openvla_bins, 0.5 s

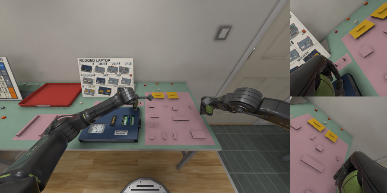R 303 87 518, 0 75 67, 1 -67 75, 0, tips 21 44 80, 17 46 124, 6 43 75, -10 41 66, -23 39 59. L -61 73 645, -1 74 67, 0 67 -74, 0, tips 18 -35 106, 19 -54 108, 7 -43 69, -10 -41 61, -22 -40 55. Base. Head 0 42. Camera 1321, 0 -74 -67

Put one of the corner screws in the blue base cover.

128 128 128 128 128 128 0 128 128 128 128 128 128 128 128 128 128 128 128 128 128 128 128 130 130 126 128 128 0 128 128 128 128 128 128 128 128 128 128 128 128 128 128 128 128 128 128 128 128
